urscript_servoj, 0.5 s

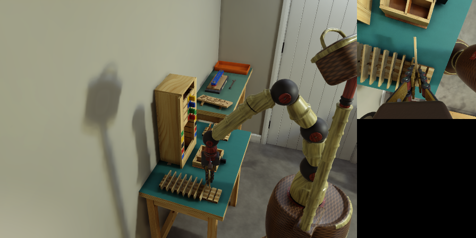R joints -25 12 19 109 0 40 80, 480 208 81, -1 0 -100, -82 -57 1, 5. Torso joints 70. Base. Camera -131 1192 1268, 53 -64 -56, -78 -62 -3
servoj([-0.4295, 0.2054, 0.3340, 1.9051, 0.0082, 0.6994, 1.3893])
rq_move(246)
set_torso([0.070])
set_base([0.000, 0.000, 0.0000])

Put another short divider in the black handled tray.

servoj([-0.2802, 0.2185, 0.3369, 1.8841, 0.0052, 0.7003, 0.8784])
rq_move(255)
set_base([0.000, 0.000, -0.0001])
